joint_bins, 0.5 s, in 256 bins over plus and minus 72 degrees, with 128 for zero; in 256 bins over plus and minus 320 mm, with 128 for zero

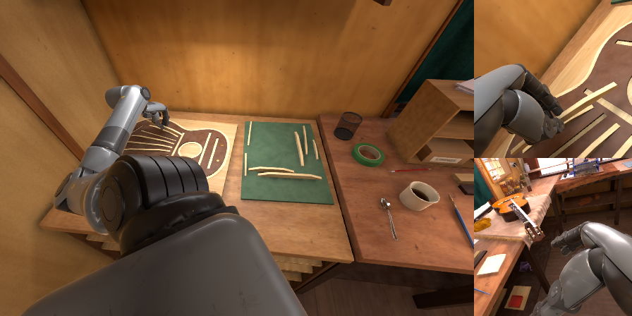R joints -40 60 64 118 -85 63 -129, 416 -425 1245, 47 60 -65, 77 -64 -3, 96, tips 17 -13 122, 29 106 123, 6 107 125, -18 107 121. L joints -40 40 62 84 69 -61 -26, 110 809 948, 3 6 -100, -81 -59 -6, 2, tips 17 -36 123, 24 -54 125, 6 -55 124, -13 -42 57. Torso joints 724. Base. Head 62 48. Camera 86 70 1477, 31 59 -75, 89 -46 0

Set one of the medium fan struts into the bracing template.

128 128 128 128 128 128 128 255 128 128 128 128 128 128 128 128 128 128 128 128 131 130 128 112 130 133 119 0 128 128 128 128 128 128 128 128 128 128 128 128 128 128 128 128 128 128
